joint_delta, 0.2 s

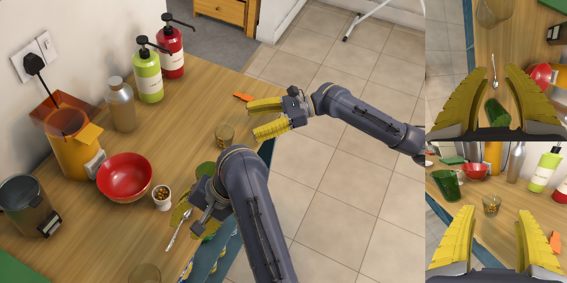R joints 27 22 -13 94 69 -53 169, 764 -201 76, 79 54 -28, 57 -82 0, 81. L joints 57 12 -37 83 138 143 70, 760 188 113, 42 27 -87, 89 9 45, 34. Camera 509 535 960, 29 -55 -78, -89 -46 0

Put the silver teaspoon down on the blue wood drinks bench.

R491534511539527478527499 L520508480506497543484526
